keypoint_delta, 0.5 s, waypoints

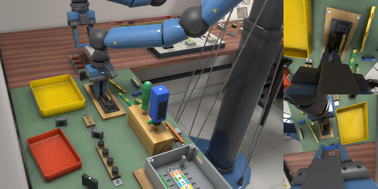R -182 499 1031, 12 97 -23, -90 0 -44, 45. L -110 648 921, 0 100 0, 90 0 44, 16. Base. Camera 684, 4 57 82, 100 -8 0

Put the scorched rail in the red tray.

R500500500490500496508500505 L501501500485500493514500507 B500500500
